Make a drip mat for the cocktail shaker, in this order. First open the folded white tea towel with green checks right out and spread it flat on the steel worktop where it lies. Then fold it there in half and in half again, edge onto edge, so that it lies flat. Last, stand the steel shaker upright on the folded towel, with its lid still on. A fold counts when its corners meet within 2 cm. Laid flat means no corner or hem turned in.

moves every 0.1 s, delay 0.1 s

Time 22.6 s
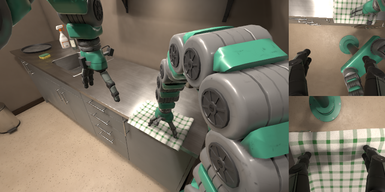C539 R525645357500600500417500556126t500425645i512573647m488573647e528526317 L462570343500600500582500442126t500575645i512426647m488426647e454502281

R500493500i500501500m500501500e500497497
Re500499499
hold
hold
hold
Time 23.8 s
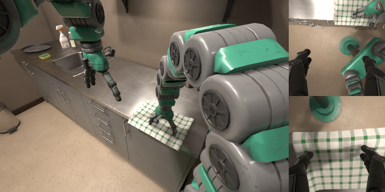C539 R524642358500600500419500558117t500432646i512566647m488566647e528525316 L463573347501600502582501442126t500575645i512426647m488426647e454503283

R496495515500505500500t500508500i500489500m500488500 L506527540507500498500
R496495517500506500500t500506500i500489500m500489500 L507528543507500498500
R496494517501506501500t500505500i500489500m500489500 L507529544507500498500
R495494516500506501500t500506500i500489500m500489500 L507529544508500498500
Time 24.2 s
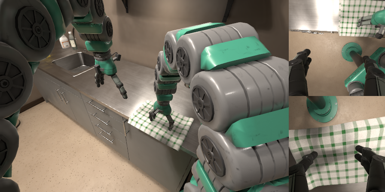C539 R523640365500600500424501565094t500442646i512553647m488553647e525525320 L466585365503599510582503442126t500575645i512426647m488426647e455509294

R495494515500506500500t500507500i500489500m500489500 L507529545508499497500
R496495516500506500500t500508500i500489500m500489500 L507530544508499497500
R496495516500506500500t500509500i500488500m500488500 L507529544508500498500
R496495516500506500500t500509500i500488500m500488500 L508528545508500498500
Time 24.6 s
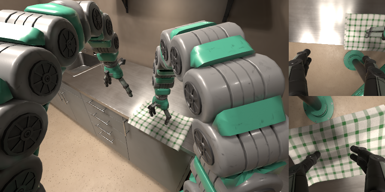C539 R521637372500600499431500572073t500450646i512540647m488540647e523525325 L469598385506598520582506444126t500575645i512426647m488426647e456518308

R496494516501506500500t500509500i500489500m500490500 L508529545508500498500
R496494516501506500500t500509500i500495500m500495500 L507529545508500498500
R496495517500506500500t500511500i500496500m500497500 L507530543508500498500
R496496520500506500500t500508500i500499500 L509532542507500498500
